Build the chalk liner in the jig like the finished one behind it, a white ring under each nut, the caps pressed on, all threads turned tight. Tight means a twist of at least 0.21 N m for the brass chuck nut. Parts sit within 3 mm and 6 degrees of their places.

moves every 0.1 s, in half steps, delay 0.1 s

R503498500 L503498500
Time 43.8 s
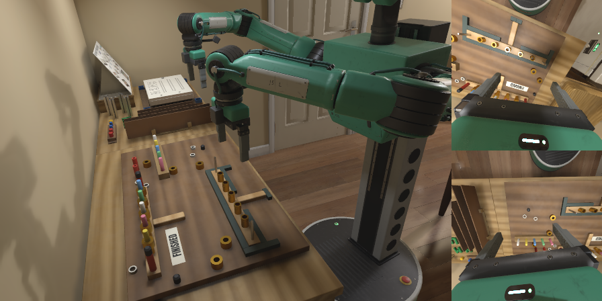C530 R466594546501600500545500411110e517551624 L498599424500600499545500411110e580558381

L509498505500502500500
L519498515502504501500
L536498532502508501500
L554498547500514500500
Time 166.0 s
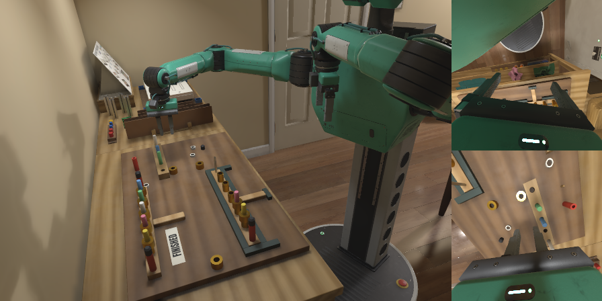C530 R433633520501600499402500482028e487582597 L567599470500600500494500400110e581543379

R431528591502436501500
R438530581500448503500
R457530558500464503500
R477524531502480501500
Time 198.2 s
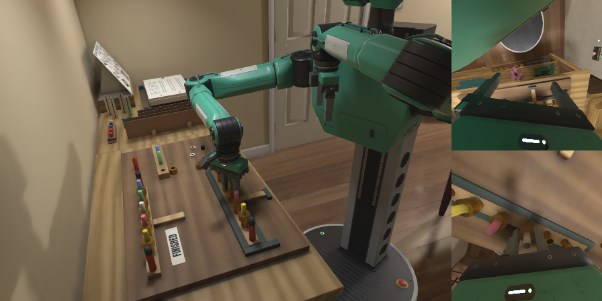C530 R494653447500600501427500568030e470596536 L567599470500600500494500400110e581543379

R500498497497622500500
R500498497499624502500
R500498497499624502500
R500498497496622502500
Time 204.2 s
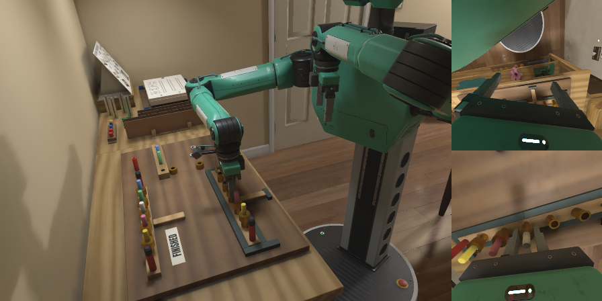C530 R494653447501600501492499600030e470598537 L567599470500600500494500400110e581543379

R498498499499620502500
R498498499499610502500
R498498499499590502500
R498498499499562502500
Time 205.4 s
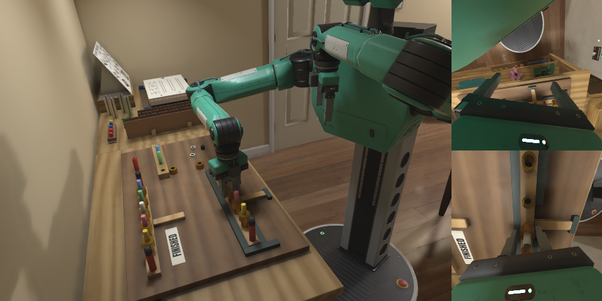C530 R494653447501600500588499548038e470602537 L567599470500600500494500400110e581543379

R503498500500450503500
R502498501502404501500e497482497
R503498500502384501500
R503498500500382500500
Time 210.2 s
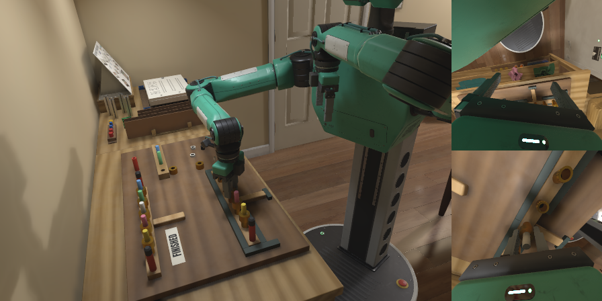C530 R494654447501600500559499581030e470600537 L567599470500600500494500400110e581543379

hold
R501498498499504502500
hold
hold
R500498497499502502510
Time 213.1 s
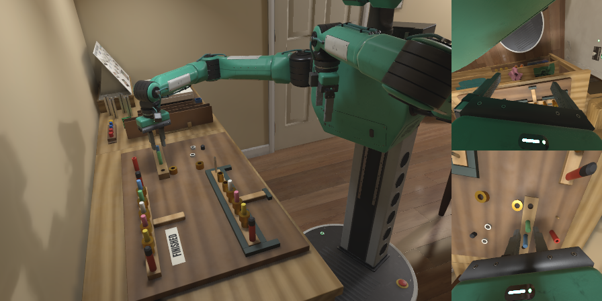C530 R427641508501600500422500438028e479588585 L567599470500600500494500400110e581543379

hold
hold
hold
hold
hold
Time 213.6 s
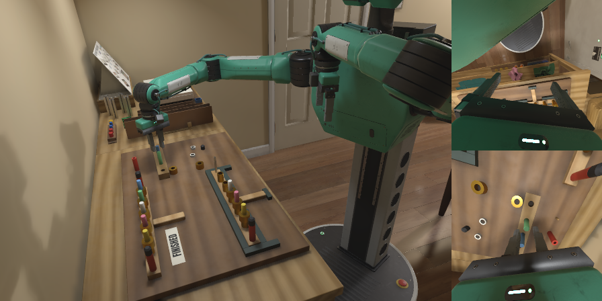C530 R426643509500600500426500433028e480589585 L567599470500600500494500400110e581543379

hold
R504496498
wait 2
R503512500500496500500
R504528498500494500500
R504534498500494500500
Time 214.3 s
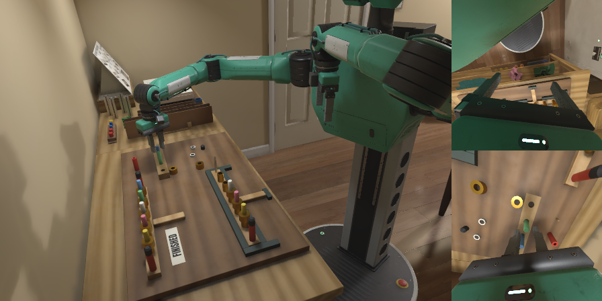C530 R426645509500600500427500431028e480589585 L567599470500600500494500400110e581543379

R503530500500492500500
R503520500500492500500
R503510500500492500482
R503504500
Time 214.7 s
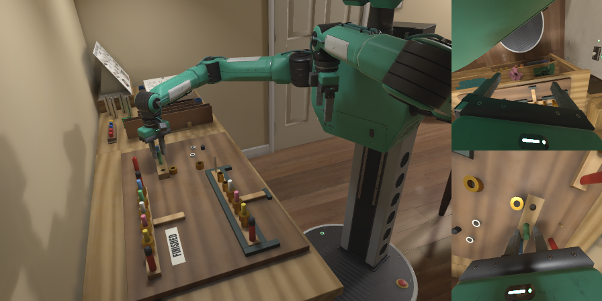C530 R426651508500600500431500428028e480591585 L567599470500600500494500400110e581543379

hold
hold
R502494501
R502472501500498500496
R503444500500494500500
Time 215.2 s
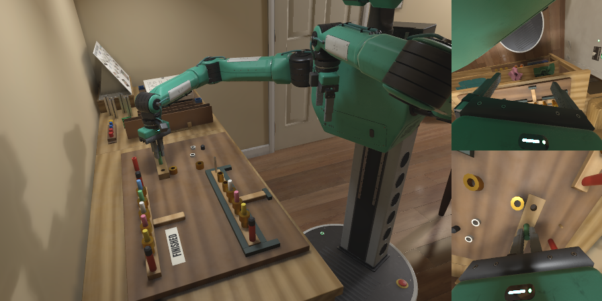C530 R426651508500600500432500427013e480591585 L567599470500600500494500400110e581543379

R507426498500486500500
R512420495500480500500
R535432477502474501500
R562446455502468501500
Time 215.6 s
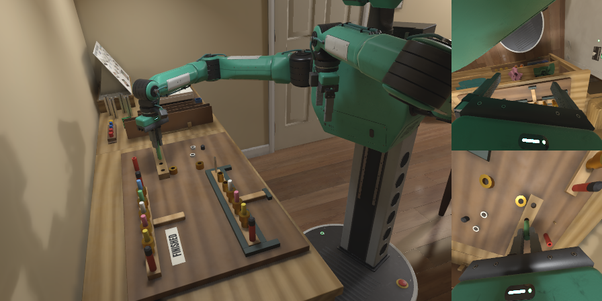C530 R427637508500600500439500420013e480588585 L567599470500600500494500400110e581543379

R585460440500464500500
R597472432500464500500e487494471
R601480427500464500500e485492467
R604486427500466500500
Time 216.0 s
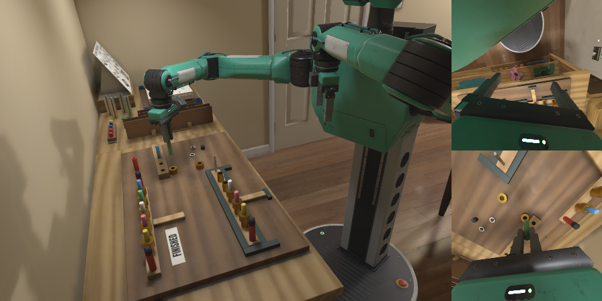C530 R443628496500600500462500408013e478586581 L567599470500600500494500400110e581543379

R604494427501466498500
R604498427501464498500
R604502427498464499500
R601506427498466499500
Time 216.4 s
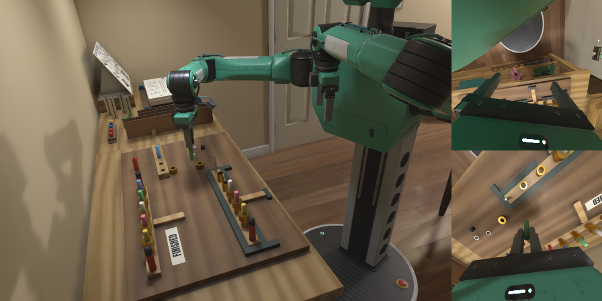C530 R464627479500600501487501401013e474586570 L567599470500600500494500400110e581543379

R595512431500472500500e484504422
R586520439500478500500e487504430
R561524457500484500500
R533522478500490500500
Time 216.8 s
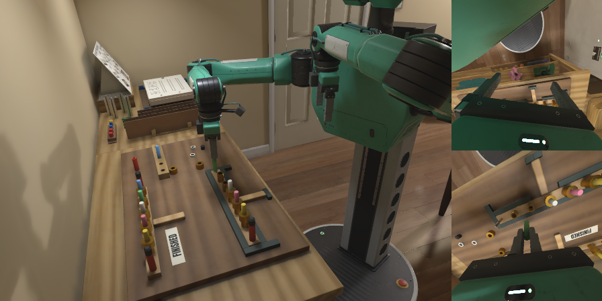C530 R484630464500600500509500400013e470587555 L567599470500600500494500400110e581543379

R515514491
hold
hold
R502496501500500500500
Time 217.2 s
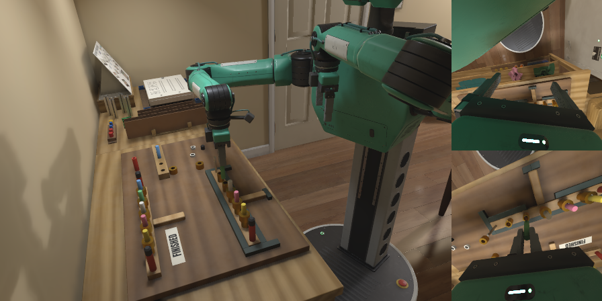C530 R488633461500600500514500401013e470588551 L567599470500600500494500400110e581543379

hold
hold
R503498500
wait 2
R507510501
R512520502
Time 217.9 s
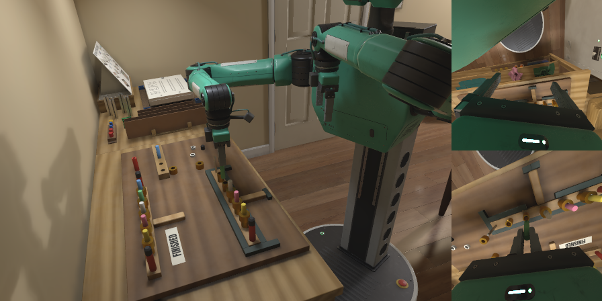C530 R488634461500600500514500401013e470588551 L567599470500600500494500400110e581543379

R510520500
R507514501
R504512501
R503512500
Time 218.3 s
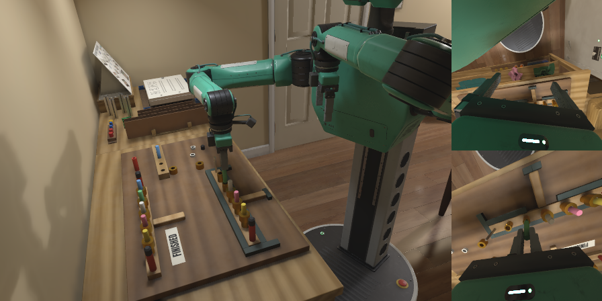C530 R490638461500600500514500401013e470590552 L567599470500600500494500400110e581543379

R501518498
R503524500
R503526500
R503524500
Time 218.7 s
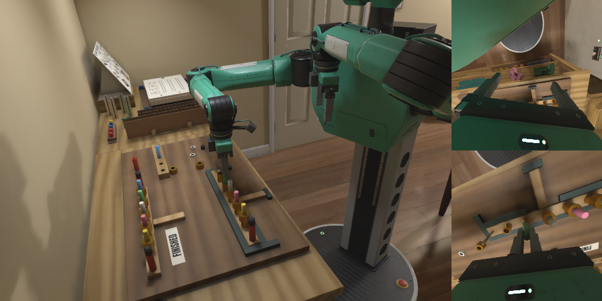C530 R490643461500600500514500401013e470592552 L567599470500600500494500400110e581543379

R503516500
R503510500
hold
hold
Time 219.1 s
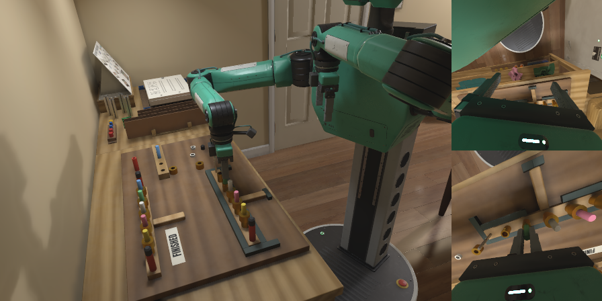C530 R490646461500600500514500401013e470594552 L567599470500600500494500400110e581543379

hold
R503498500500500500510
hold
hold
hold
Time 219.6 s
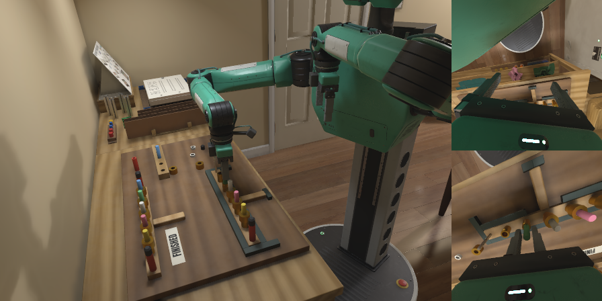C530 R490646461500600500514500401023e470594552 L567599470500600500494500400110e581543379

R503482500
R503454500
R497436513
R485436537500502500500
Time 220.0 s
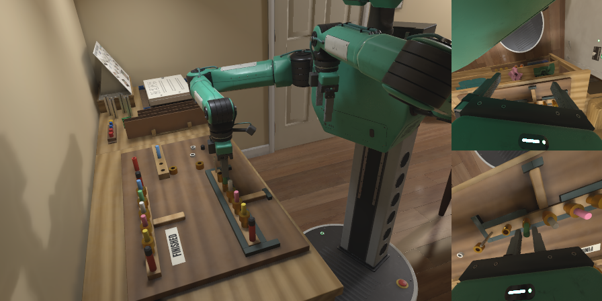C530 R489642461500600500514500401023e470593552 L567599470500600500494500400110e581543379

R467456566500502500506
R451484594500502500500
R442508612500504500507
R441524617e542496622
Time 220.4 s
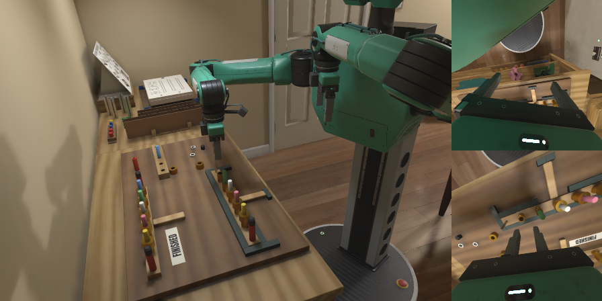C530 R483633475500600500512500401029e473589567 L567599470500600500494500400110e581543379

R443534614502502501500e548494612
R443540608502502501500
R444546606500504500500
R444552606
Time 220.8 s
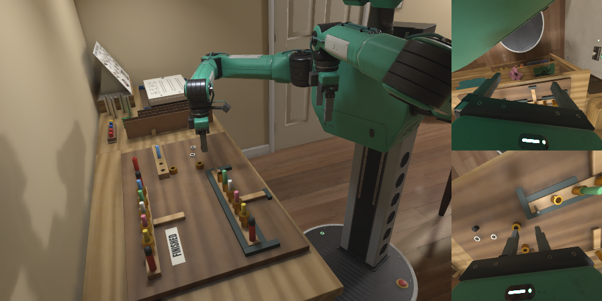C530 R470640500500600500510500401035e484588592 L567599470500600500494500400110e581543379

R445556602500502500500
R450560596502502501500
R463556573502502501500
R477544543
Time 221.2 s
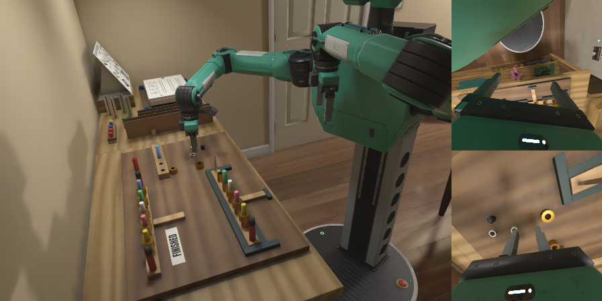C530 R458653523501600500508500400035e495587607 L567599470500600500494500400110e581543379

R489528520
R499510507
hold
hold
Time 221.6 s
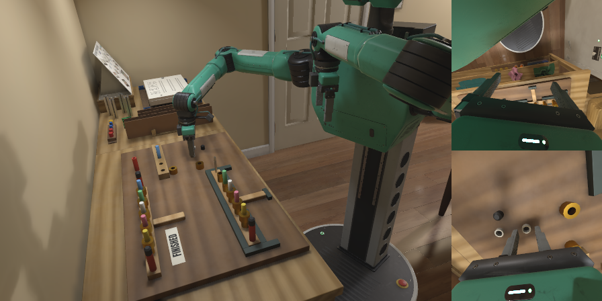C530 R454660529500600500508500400035e498587610 L567599470500600500494500400110e581543378

hold
R501506498500504500500
R502514501500508500500
R502518501500508500500
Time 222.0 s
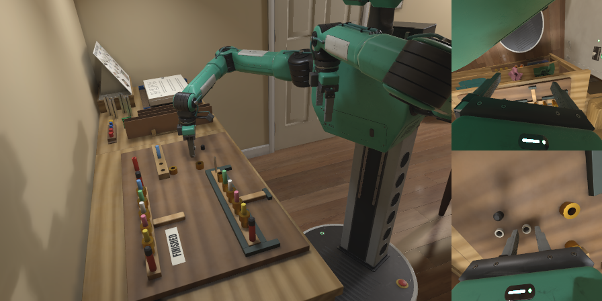C530 R455661529500600500507500400035e497587610 L567599470500600500494500400110e581543379

R502516501499508502500
R503510500499508502500
R503504500500508500481
R503500500
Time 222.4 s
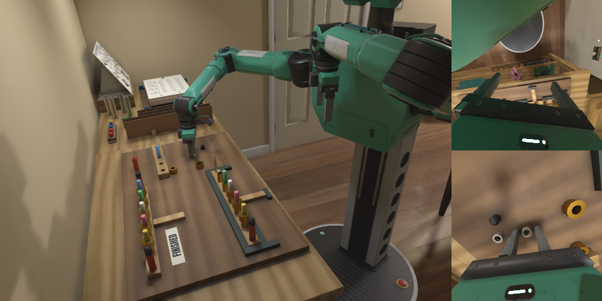C530 R454665530500600500500500400035e497588610 L567599470500600500494500400110e581543379

hold
R503498500
R505494497
R514476480500498500500
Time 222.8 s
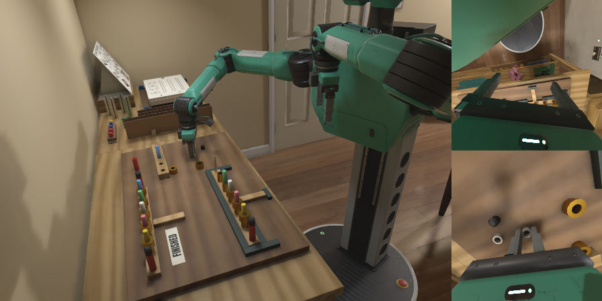C530 R454665529500600500499500400020e497588609 L567599470500600500494500400110e581543379

R523456459500496500500
R537442430502492501500
R550436407502486501500
R555436395500480500500e448506431
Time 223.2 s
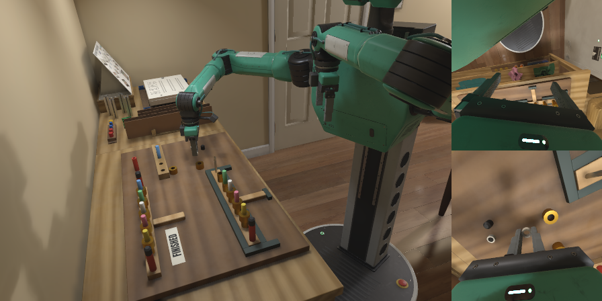C530 R460655518500600500503500400020e494588606 L567599470500600500494500400110e581543378

R557440392500478500500e443498417
R559442390500478500500
R559446390500476500500
R560450389498476499500
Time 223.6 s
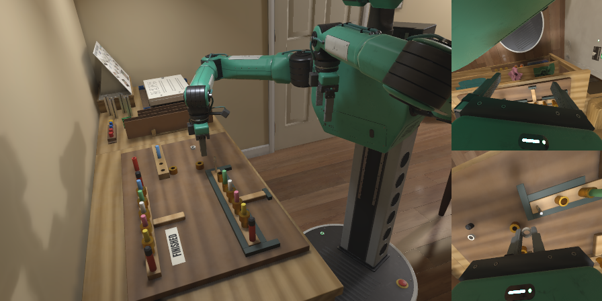C530 R471643494500600500520500402020e482589589 L567599470500600500494500400110e581544379

R561454387498476499500
R560462389500480500500
R555472395500484500500
R541490425500490500500
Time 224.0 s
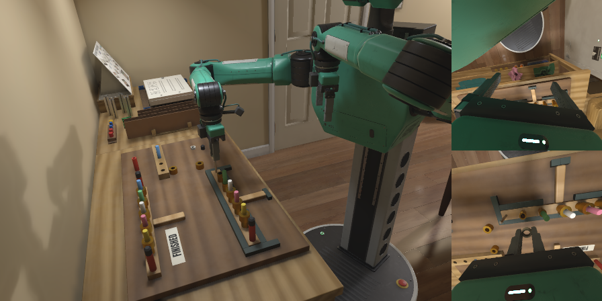C530 R483634469500600500535500406020e472589564 L567599470500600500494500400110e581543379

R526506456499494502500e494500451
R512508482
hold
hold
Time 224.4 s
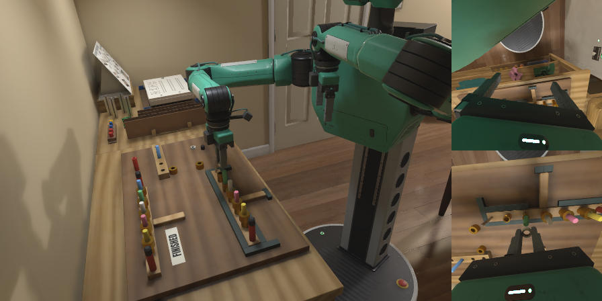C530 R488635461500600500539500408020e470589551 L567599470500600500494500400110e581543379

hold
hold
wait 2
R502498501
hold
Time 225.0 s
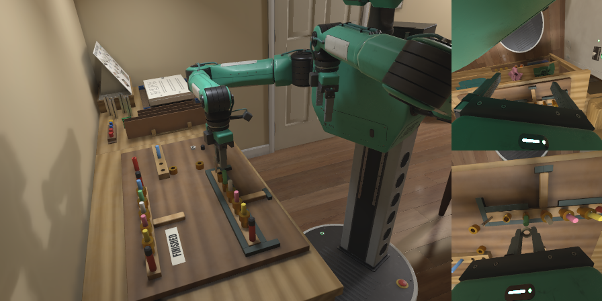C530 R488635461500600500539500408020e470589551 L567599470500600500494500400110e581543379

hold
hold
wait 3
R509510502
R512522505
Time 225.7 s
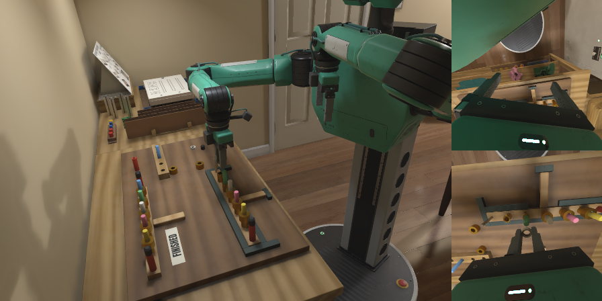C530 R488635461500600500539500408020e470589551 L567599470500600500494500400110e581543379

R510524503
R507520501
R506518499
R503518500
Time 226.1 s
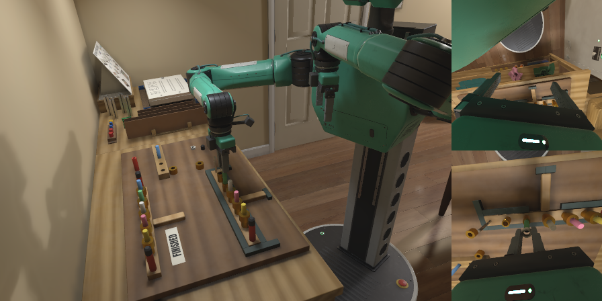C530 R489640461500600500539500408020e470591552 L567599470500600500494500400110e581543379

R503524500
R503532500
R503536500
R503538500
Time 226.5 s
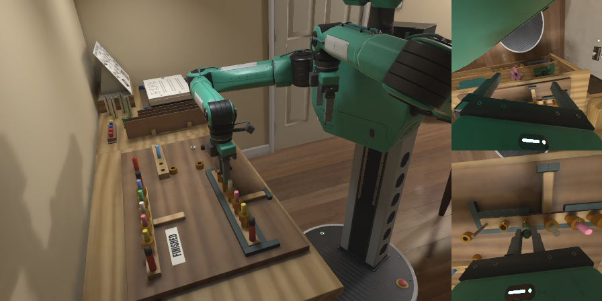C530 R489647461500600500539500408020e470594552 L567599470500600500494500400110e581543379

R501530498
R503518500
R503508500500500500500
hold
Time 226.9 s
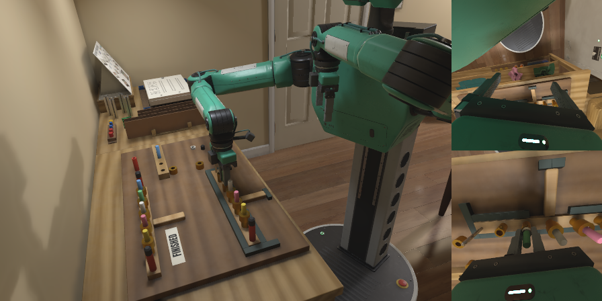C530 R489652461500600500539500408020e470597552 L567599470500600500494500400110e581543379

hold
hold
R503500500500500500510
hold
hold
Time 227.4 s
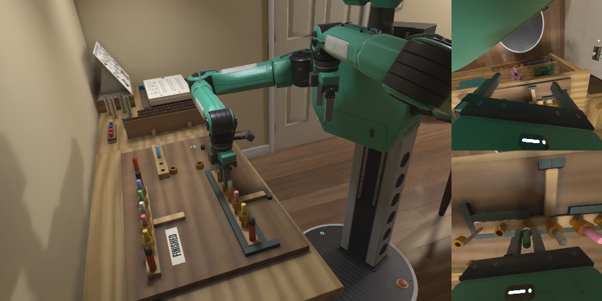C530 R489653461500600500539500408030e470597552 L567599470500600500494500400110e581543379

hold
R503482500
R504456501500502500500
R499434504500504500500
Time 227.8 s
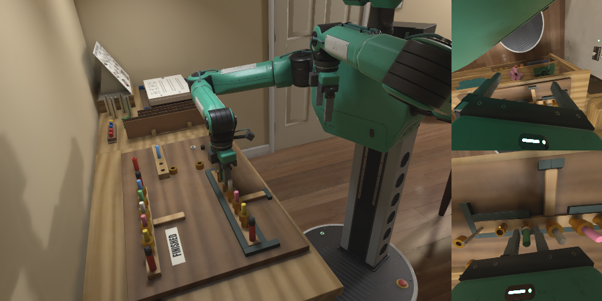C530 R489650461500600500539500408030e470597552 L567599470500600500494500400110e581543379

R494420508500506500500
R474428522500510500508
R445454545500512500500
R420484563500514500515e513484570
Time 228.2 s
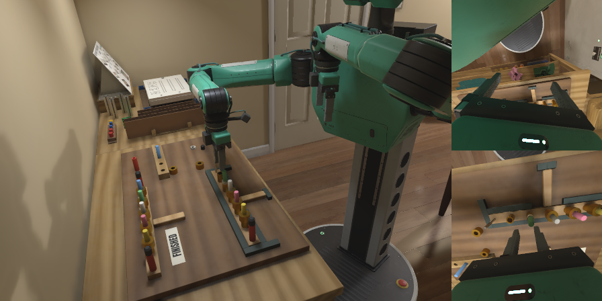C530 R485636465500600500533500406038e470591555 L567599470500600500494500400110e581543379

R409506573500514500500
R406522573500514500500
R409532570500514500500
R410540569502514501500
